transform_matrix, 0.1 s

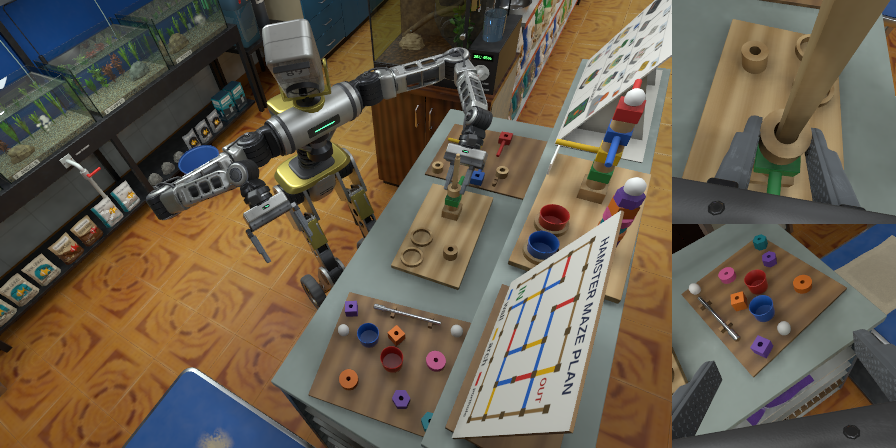R 434 -320 246, 77 0 -64, 0 -100 0, 110. L 485 194 128, 32 -70 -64, -91 -41 0, 36. Base. Camera 1071 -462 1010, -60 27 -75, 55 82 -16
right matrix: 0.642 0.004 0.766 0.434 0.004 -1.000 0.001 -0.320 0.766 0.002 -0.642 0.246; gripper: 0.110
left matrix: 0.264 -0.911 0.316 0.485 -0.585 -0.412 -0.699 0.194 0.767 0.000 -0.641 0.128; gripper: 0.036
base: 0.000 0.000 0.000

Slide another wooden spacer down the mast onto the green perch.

right matrix: 0.642 0.004 0.767 0.434 0.004 -1.000 0.002 -0.320 0.767 0.002 -0.642 0.245
left matrix: 0.265 -0.911 0.317 0.485 -0.585 -0.413 -0.698 0.194 0.767 -0.001 -0.642 0.114; gripper: 0.026
